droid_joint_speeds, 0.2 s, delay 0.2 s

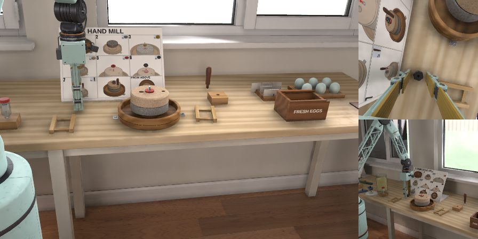R joints 22 30 129 0 21 -116, 561 -215 31, 0 0 -100, -100 -7 0, 54. Torso joints 7. Base. Camera -761 -343 586, 88 -18 -43, -18 -98 4

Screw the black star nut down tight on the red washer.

[0.00, 0.00, 0.00, 0.00, 0.00, 0.00, 0.92, 0.000, 0.000, 0.000, 0.00]
